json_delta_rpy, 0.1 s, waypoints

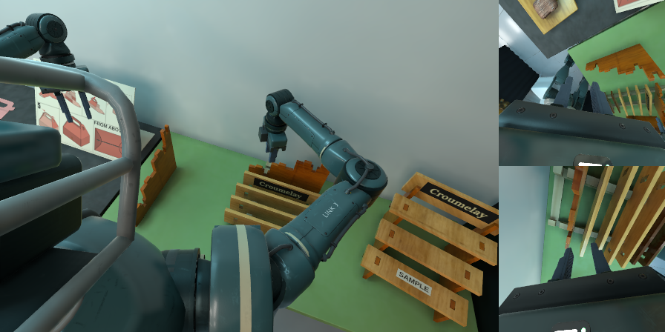R 523 -349 207, 0 -3 -100, -99 -12 0, 34. L 530 191 340, -34 -8 -94, 45 -89 -8, 34. Base. Camera -50 -185 859, 62 -11 -78, -6 -99 9

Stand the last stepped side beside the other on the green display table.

{"right": {"position": {"x": -5.7, "y": -56.9, "z": -5.2}, "rotation": {"roll": -0.5, "pitch": -0.2, "yaw": -15.0}}, "left": {"position": {"x": 1.0, "y": 0.1, "z": -0.2}, "rotation": {"roll": 0.0, "pitch": -0.3, "yaw": 0.0}}, "base": {"forward": 0.1, "left": 0.2, "turn_left": 0.0}}
